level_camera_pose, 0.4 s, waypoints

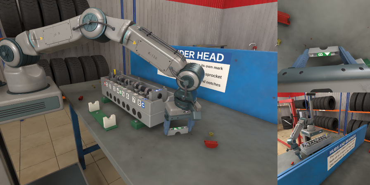R 145 335 511, -4 97 23, -98 1 -20, 83. Base. Camera 1156, 0 34 94, 100 1 0
R536584378496597523402501480083 B500500500

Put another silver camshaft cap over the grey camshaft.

R536580378496597523402501480073
